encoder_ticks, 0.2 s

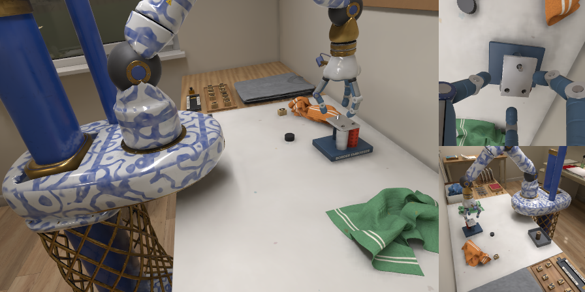R joints -16 39 -12 94 10 45 17, 567 62 135, 4 0 -100, 95 -30 4, 64, tips 0 -41 147, 36 20 147, -34 19 146. Torso joints 580. Base. Camera 184 -614 463, 4 87 -49, 98 -12 -13
1869,2494,1912,3123,2166,2560,2242,64,0,-41,147,36,20,147,-34,19,146,580,0,0,2048

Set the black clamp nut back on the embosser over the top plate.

1853,2403,1962,3290,2152,2404,2147,65,0,-40,146,36,20,147,-35,20,146,580,0,0,2048
